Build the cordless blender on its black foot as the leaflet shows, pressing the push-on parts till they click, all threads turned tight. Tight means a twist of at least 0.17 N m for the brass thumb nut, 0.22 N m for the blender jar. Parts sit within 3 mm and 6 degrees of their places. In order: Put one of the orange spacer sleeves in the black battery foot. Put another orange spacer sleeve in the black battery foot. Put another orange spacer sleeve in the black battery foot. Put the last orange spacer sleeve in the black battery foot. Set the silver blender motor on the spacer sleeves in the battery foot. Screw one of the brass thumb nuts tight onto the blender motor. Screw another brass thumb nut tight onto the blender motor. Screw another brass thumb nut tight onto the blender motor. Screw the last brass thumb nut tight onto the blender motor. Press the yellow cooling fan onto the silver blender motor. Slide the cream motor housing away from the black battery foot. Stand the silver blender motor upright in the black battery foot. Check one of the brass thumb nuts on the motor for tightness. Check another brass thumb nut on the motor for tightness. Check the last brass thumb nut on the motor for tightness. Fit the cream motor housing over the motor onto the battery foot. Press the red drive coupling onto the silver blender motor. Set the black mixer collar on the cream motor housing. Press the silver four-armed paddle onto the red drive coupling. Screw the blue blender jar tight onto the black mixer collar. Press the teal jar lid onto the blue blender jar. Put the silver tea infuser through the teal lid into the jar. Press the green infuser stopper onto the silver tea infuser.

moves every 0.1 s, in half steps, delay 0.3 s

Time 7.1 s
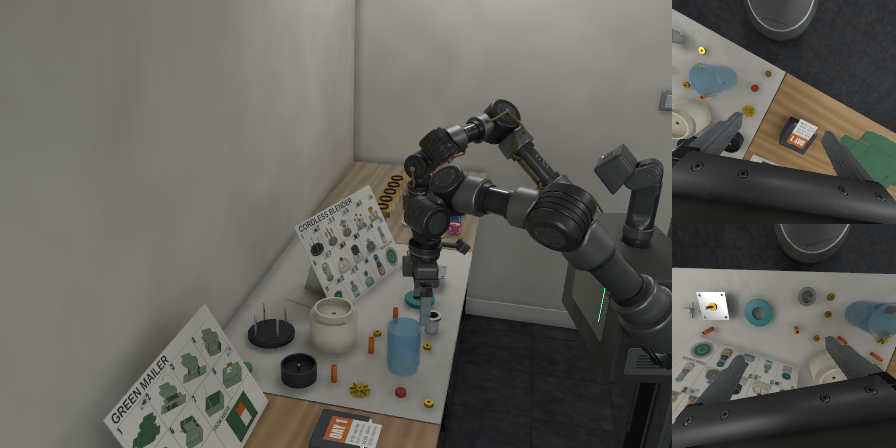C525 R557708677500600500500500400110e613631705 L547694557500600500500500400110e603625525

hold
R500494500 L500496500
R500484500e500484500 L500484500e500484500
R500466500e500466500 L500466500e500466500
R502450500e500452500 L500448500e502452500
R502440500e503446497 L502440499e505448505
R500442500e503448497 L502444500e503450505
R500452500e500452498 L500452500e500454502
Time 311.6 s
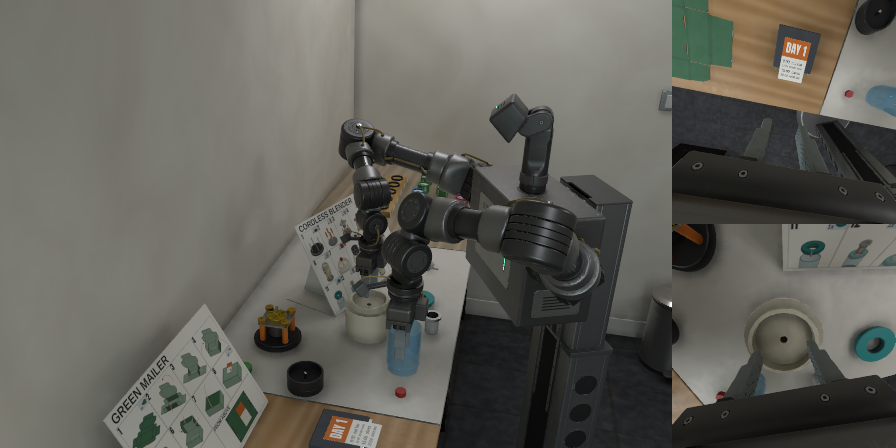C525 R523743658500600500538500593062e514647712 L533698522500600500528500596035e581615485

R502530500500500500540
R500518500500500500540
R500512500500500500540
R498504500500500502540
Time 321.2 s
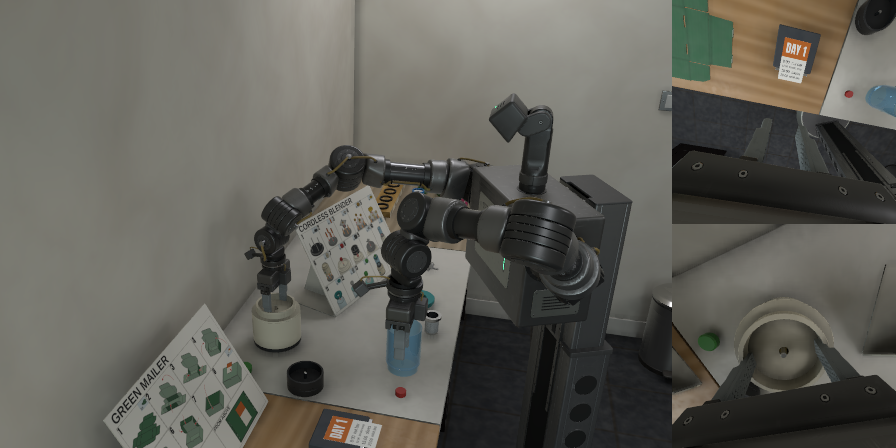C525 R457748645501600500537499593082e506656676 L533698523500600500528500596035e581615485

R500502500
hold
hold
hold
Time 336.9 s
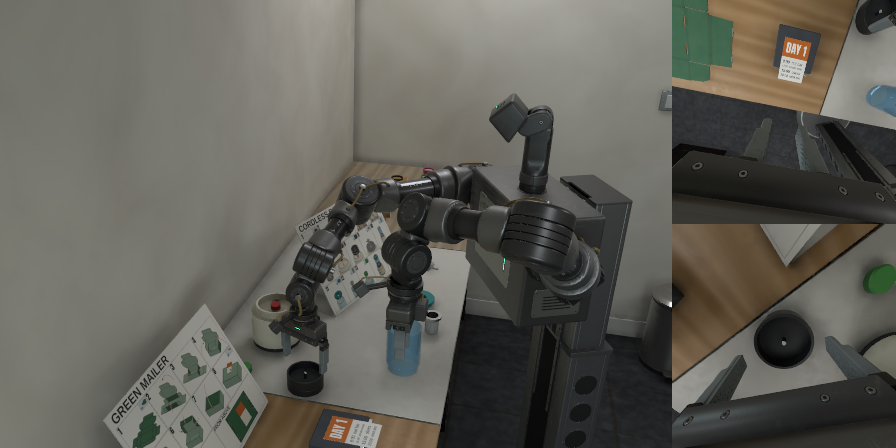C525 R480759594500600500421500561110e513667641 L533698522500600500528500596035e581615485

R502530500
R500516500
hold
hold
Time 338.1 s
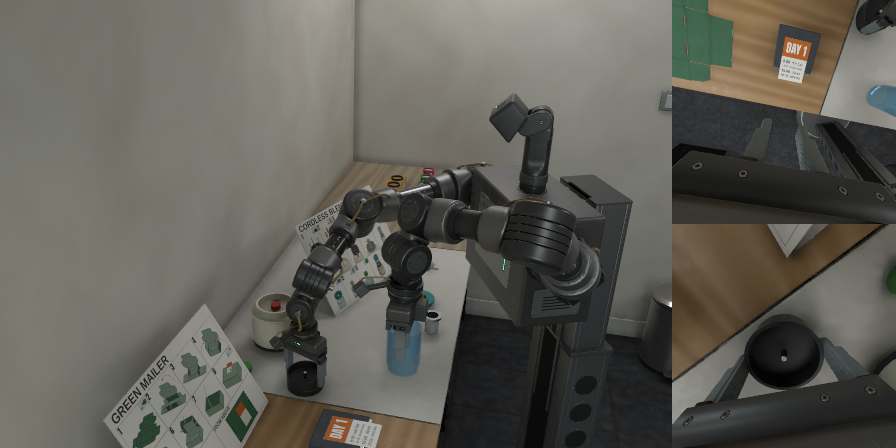C525 R480769594500600500420500560094e514673639 L533698522500600500528500596035e581615485

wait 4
R499470504
R495440511
R487408528
R481400545
R473390561
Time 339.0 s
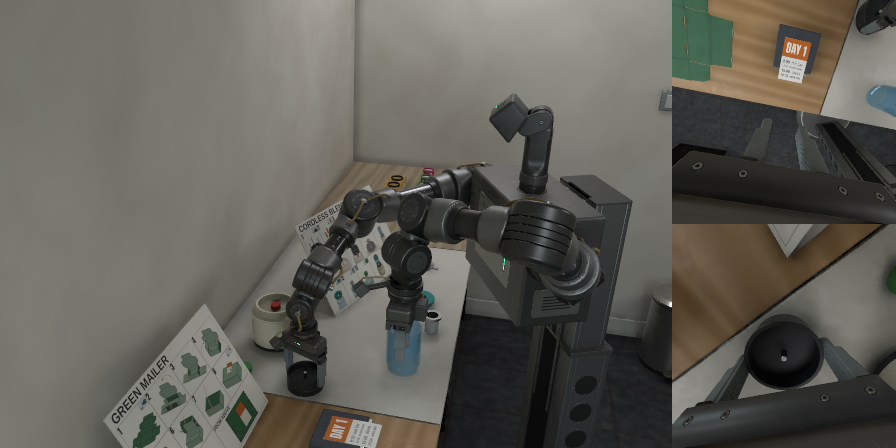C525 R480768594500600500420500560094e514672639 L533698522500600500528500596035e581615485

R469388571
R467390578
R464396582
R459412595
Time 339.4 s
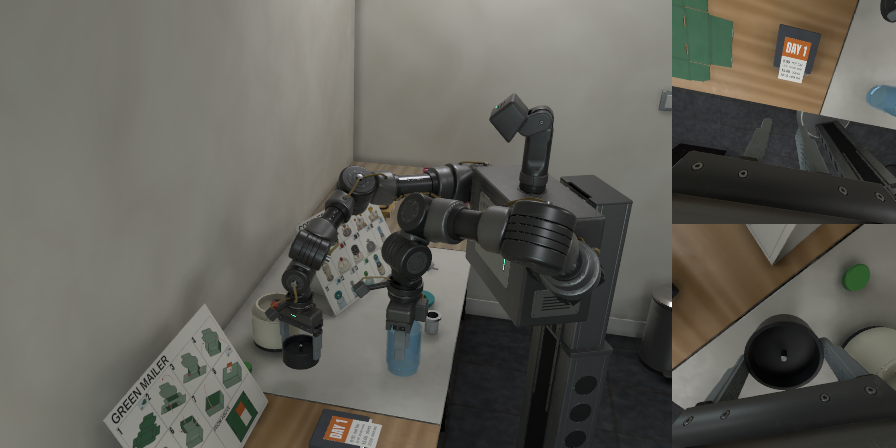C525 R477749601500600500420500560094e511659649 L533698522500600500528500596035e581615485

R452432606
R450468614
R448498615
R455526602
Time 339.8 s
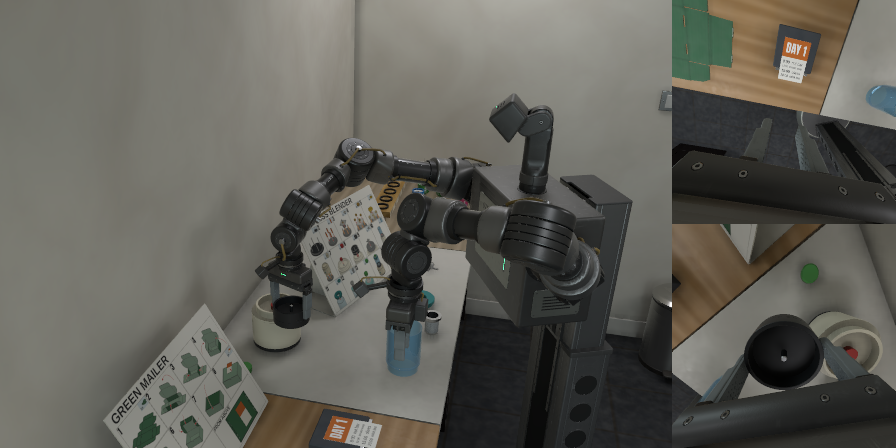C525 R470730617500600500420500560094e510645662 L533698522500600500528500596035e581615485

R462538581
R478542550
R490536524
R499524506
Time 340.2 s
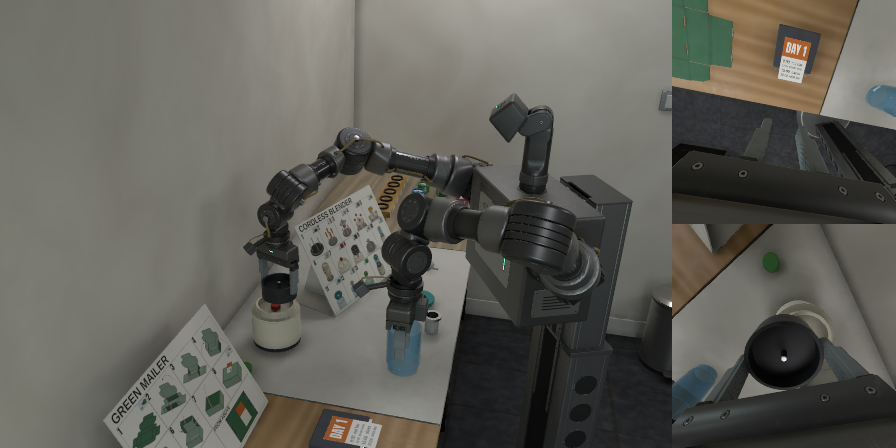C525 R460727638500600500420501560094e509643674 L533698523500600500528500596035e581615485

R500514500
hold
hold
hold
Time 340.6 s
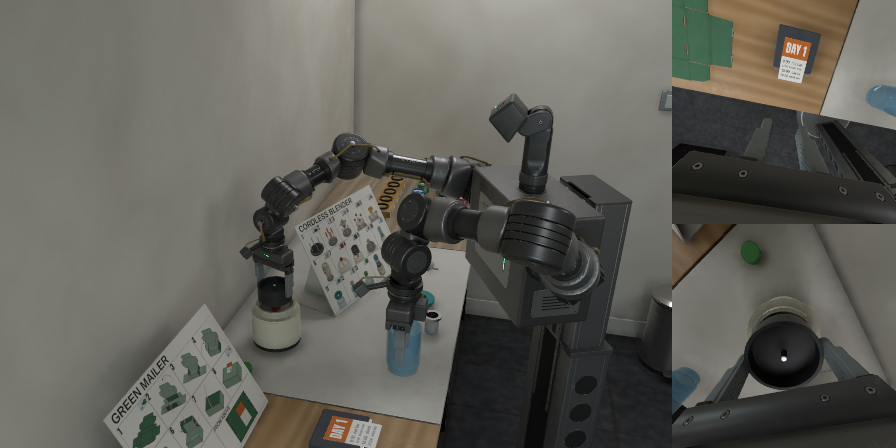C525 R457735645500600500420500560094e508648677 L533698522500600500528500596035e581615485

R500500500
R502504500
R502510500
R502512500
R500512500
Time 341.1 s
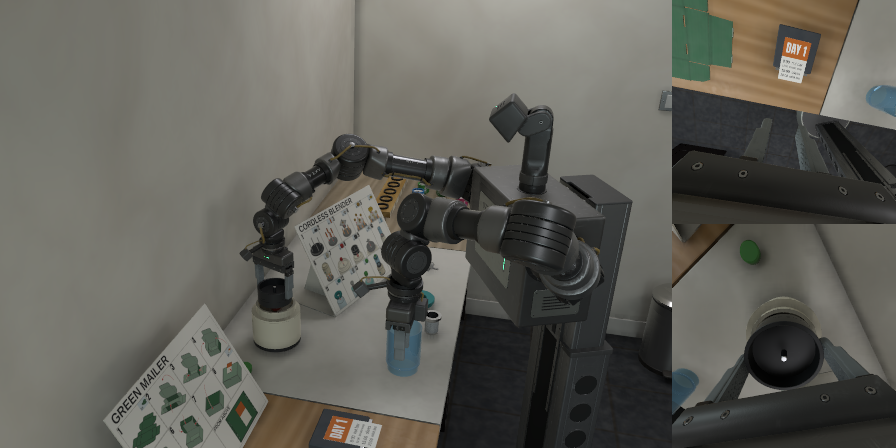C525 R457735645500600500420500560094e507648677 L533698522500600500528500596035e581615485

R500512500
R500512500
R500512500
R500512500
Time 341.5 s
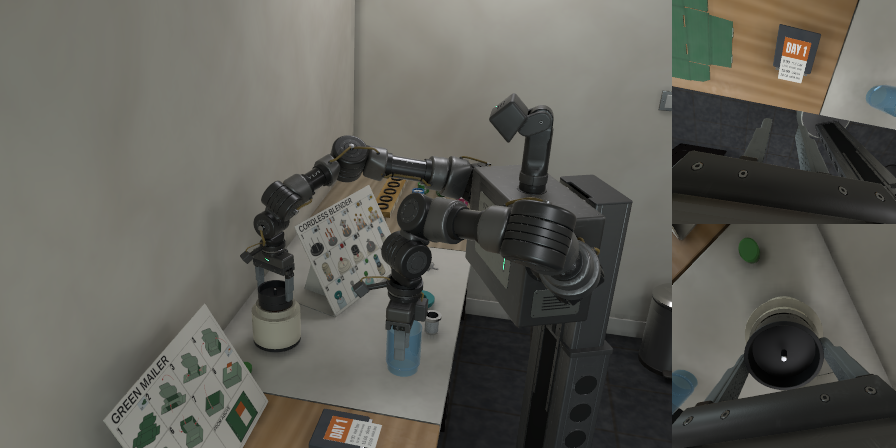C525 R457738645500600500420500560094e507650677 L533698522500600500528500596035e581615485

R500512500
R502512500
R502512500
R502510500
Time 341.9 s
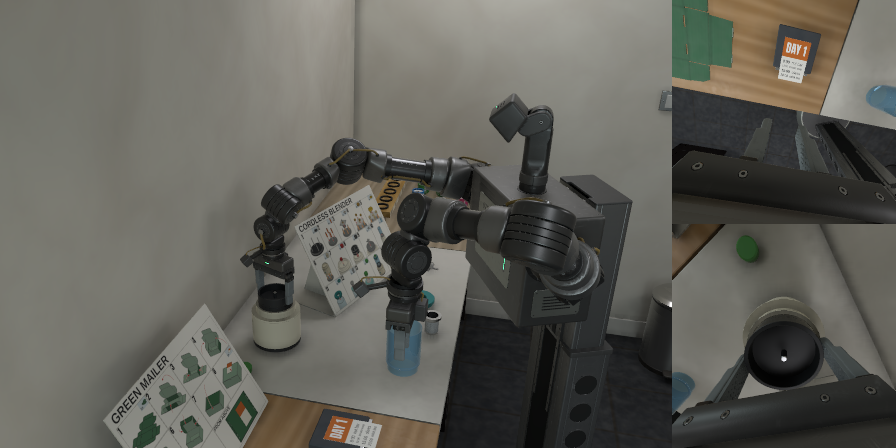C525 R457740645500600500420500560094e507651677 L533698522500600500528500596035e581615485

R500506500
hold
hold
R500502500500500500516
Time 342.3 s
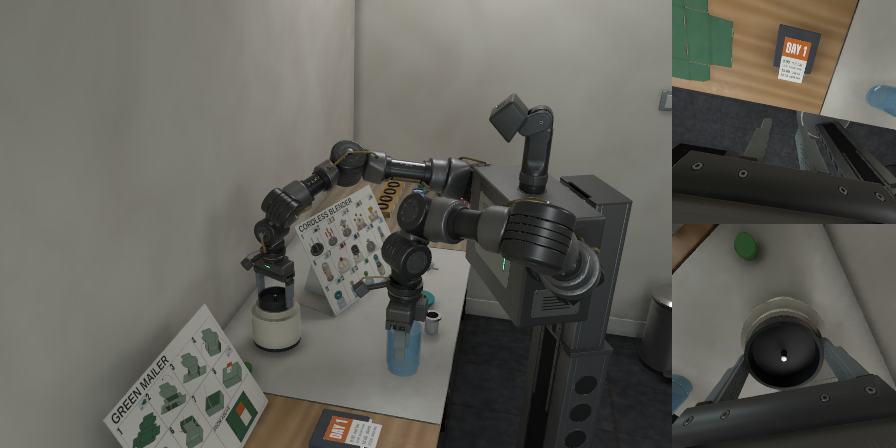C525 R457743645500600500420500560094e507653677 L533698522500600500528500596035e581615485

hold
hold
hold
hold
hold
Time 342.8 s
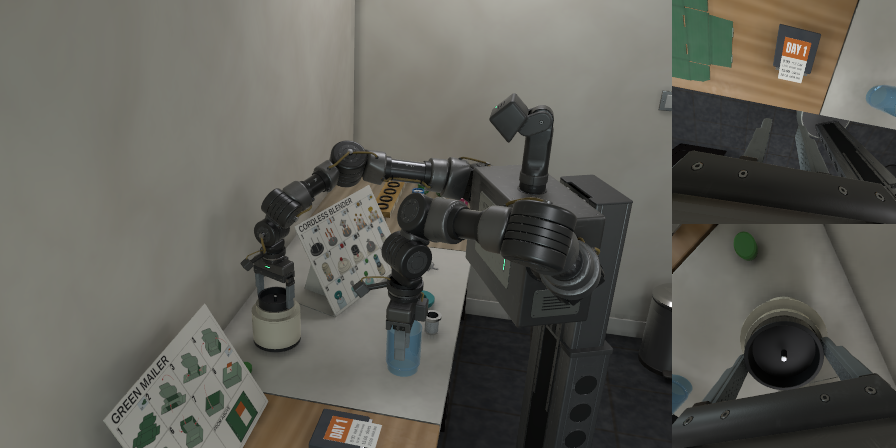C525 R457743645500600500420500560105e507653677 L533698522500600500528500596035e581615485

R500472500
R503448503
R529438515e513444542
R560454533500500500460e516446580
R588476552500498500460
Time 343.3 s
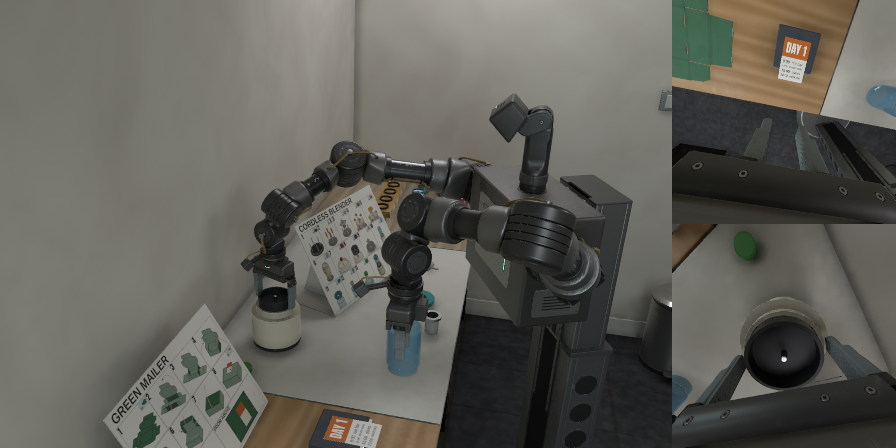C525 R457742645500600500420500560110e507653677 L533698522500600500528500596035e581615485

R603498561500498500460
R610516563500498500460
R611524561500498500463
R611530561500496498500
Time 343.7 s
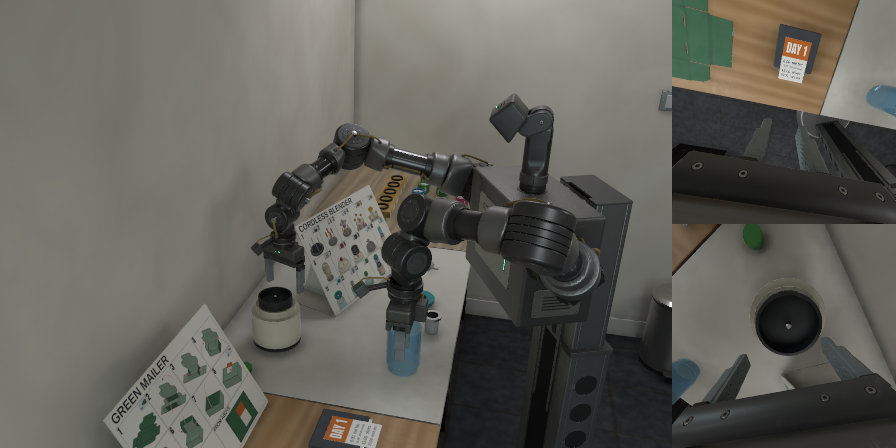C525 R466732650500600500420500560092e509643690 L533698522500600500528500596035e581615485

R609534561e530514589
R607542560499498498500e530518579
R605548560499498498500
R603552559
